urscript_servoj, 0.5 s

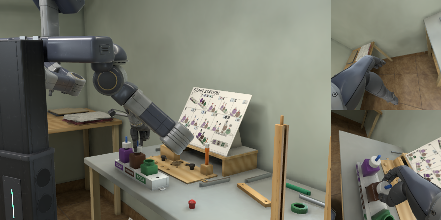R joints 66 48 -105 123 22 -73 43, 401 -118 130, 0 1 -100, 96 29 0, 32, tips 16 22 124, 24 69 125, 5 70 125, -10 43 56, -22 41 51. L joints 3 80 61 78 -37 -102 -63, 543 457 329, 0 0 -100, -100 0 0, 96, tips 15 12 123, 21 -106 124, 4 -106 125, -13 -107 122, -28 -104 102. Torso joints 641. Base. Camera -936 -930 564, 88 44 -17, 45 -89 0
servoj([1.1473, 0.8332, -1.8386, 2.1464, 0.3891, -1.2764, 0.7510]) # right
rq_move(169) # right
set_thumb([0.016, 0.022, 0.124]) # right
set_index([0.024, 0.069, 0.125]) # right
set_middle([0.005, 0.070, 0.125]) # right
set_ring([-0.010, 0.043, 0.056]) # right
set_little([-0.022, 0.041, 0.051]) # right
servoj([0.0555, 1.4039, 1.0641, 1.3615, -0.6414, -1.7759, -1.0945]) # left
rq_move(0) # left
set_thumb([0.015, 0.012, 0.123]) # left
set_index([0.021, -0.106, 0.124]) # left
set_middle([0.004, -0.106, 0.125]) # left
set_ring([-0.013, -0.107, 0.122]) # left
set_little([-0.028, -0.104, 0.102]) # left
set_torso([0.641])
set_base([0.000, 0.000, 0.0000])

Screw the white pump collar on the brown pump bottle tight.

servoj([0.8452, 0.5898, -1.6795, 2.0972, -0.0194, -1.7867, 1.2400]) # right
rq_move(209) # right
set_thumb([0.019, 0.048, 0.116]) # right
set_index([0.022, 0.055, 0.122]) # right
set_middle([0.006, 0.057, 0.120]) # right
set_ring([-0.010, 0.042, 0.056]) # right
set_little([-0.021, 0.041, 0.051]) # right
servoj([0.0545, 1.4039, 1.0638, 1.3642, -0.6415, -1.7772, -1.0951]) # left
set_base([0.000, 0.000, 0.0001])
